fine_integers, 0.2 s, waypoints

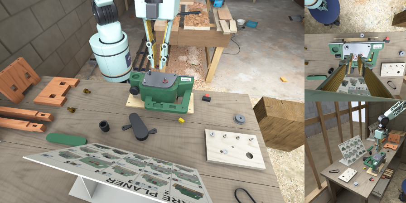R 465 -538 241, 1 -9 -100, 99 -17 2, 19. Camera 535 -1018 582, -13 62 -77, 99 16 -4
46510,-53801,24109,23469,19777,-808,1933

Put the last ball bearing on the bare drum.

43206,-51446,23726,23671,19933,-879,0
